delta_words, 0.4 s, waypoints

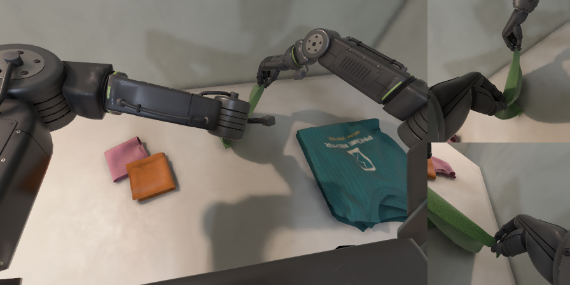R 165 418 535, -7 99 10, -83 -11 55, 0, tips 11 32 105, 18 46 105, 2 44 107, -11 38 102, -23 40 92. L 55 419 360, 16 98 14, 12 12 -99, 1, tips 13 -31 105, 18 -44 106, 3 -45 105, -10 -39 102, -23 -40 92. Base. Head -9 54. Camera 1399, 0 81 58, 100 0 0

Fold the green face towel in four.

R right 12 up 64 near 45 tipnear 2 cw 10 tipleft 4 open 1t505534482i499486494m502488494r500500501l500500500 L left 38 up 64 near 6 tipaway 2 cw 6 close 1t504467483i498521490m501508497r500500500l500499500 B500500500
